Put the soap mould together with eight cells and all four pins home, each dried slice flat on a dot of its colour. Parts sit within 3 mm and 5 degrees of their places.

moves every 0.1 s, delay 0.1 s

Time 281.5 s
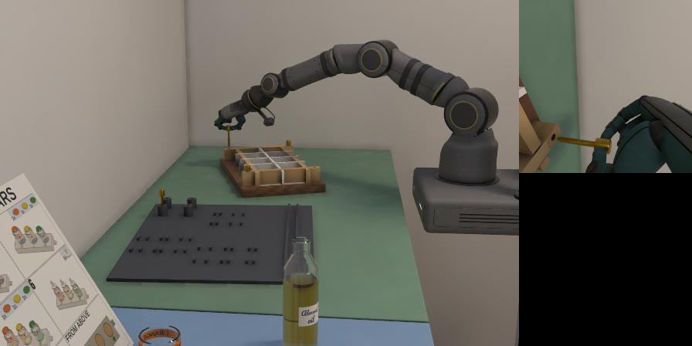C514 R478597769482575563402489486004t515526590i516548592m505537554e575539705

R500506500
R500505500
hold
hold
hold
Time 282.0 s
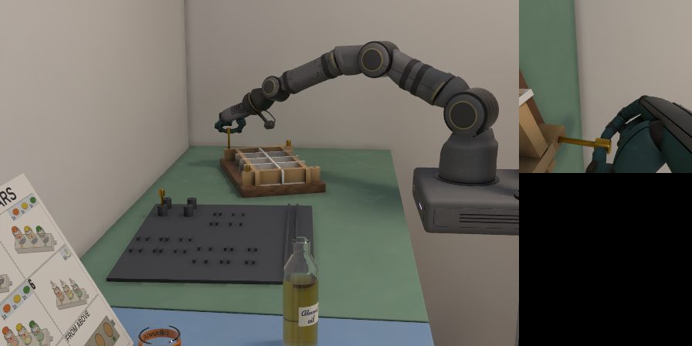C514 R478598769482576563402488486004t515526590i516548592m505537554e575540705

hold
R500506500
R501511500
R501517500
R501520500
R500520500
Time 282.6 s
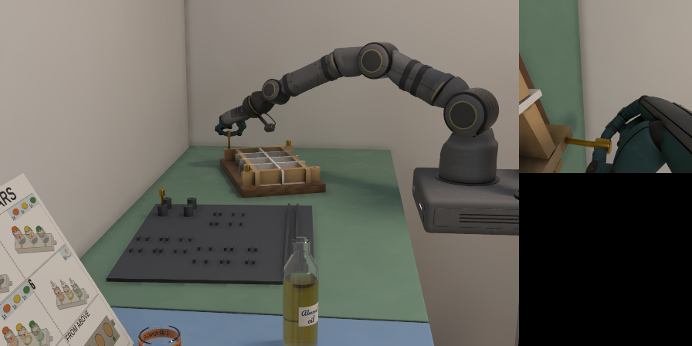C514 R478602769482576563402488486004t515526590i516548592m505537554e575542706

R500519500
R500517500
R500514500t500503499i500497498
R500510500t500501500i500499500
Rt500499500i500501500
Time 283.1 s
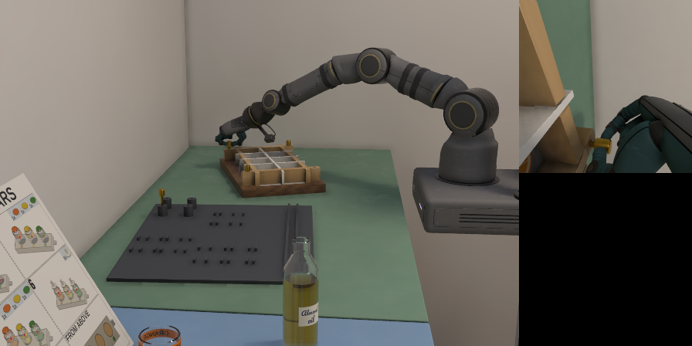C514 R478609769482576563402488486004t515526590i515548592m505537554e574545708

Rt500499500i500501500
Rt500498500i500502500
Rt500497500i500502500
Rt500493501i500507499m500500501
Rt500491501i499508500m500499504
Rt500491501i499507500m500499506
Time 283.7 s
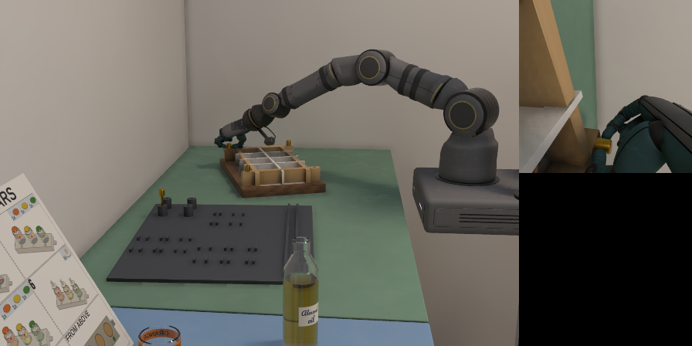C514 R478609769482576563402488486011t514522590i515554591m505537554e574545708

Rm500499506
Rm500500505
hold
hold
R501490500t501499501
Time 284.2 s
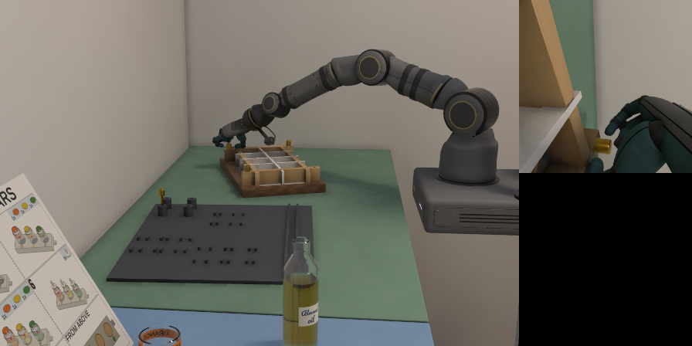C514 R478609769482576563402488486020t513515590i514559592m505536562e574545708

R500480498t501500501
R495470485
R490468468500499500500t501504500
R485473451500495501500t500505500
R483481440500491501500t500504499
